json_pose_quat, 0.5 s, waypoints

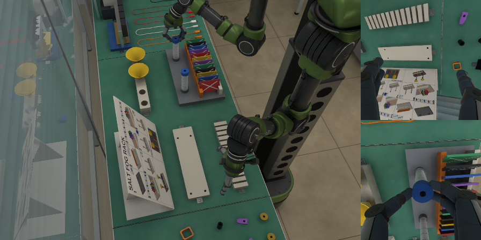R 355 -444 168, -5 0 -100, -100 0 5, 26, tips 0 -21 144, 12 22 146, -12 23 146. L 366 339 263, 11 -26 -96, 24 94 -23, 126, tips 0 75 145, 12 -74 147, -12 -74 147. Base. Camera 622 785 1299, -13 -55 -83, -97 24 0
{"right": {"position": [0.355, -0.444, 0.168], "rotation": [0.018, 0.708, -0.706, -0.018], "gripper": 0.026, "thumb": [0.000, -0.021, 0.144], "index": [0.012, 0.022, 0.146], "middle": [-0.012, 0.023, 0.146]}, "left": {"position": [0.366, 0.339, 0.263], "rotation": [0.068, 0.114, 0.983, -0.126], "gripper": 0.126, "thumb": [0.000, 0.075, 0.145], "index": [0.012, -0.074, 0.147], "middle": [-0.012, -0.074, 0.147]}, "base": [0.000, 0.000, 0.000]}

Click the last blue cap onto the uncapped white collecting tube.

{"right": {"position": [0.354, -0.443, 0.158], "gripper": 0.011, "thumb": [0.000, 0.007, 0.131], "index": [0.012, -0.002, 0.137], "middle": [-0.012, -0.004, 0.135]}}
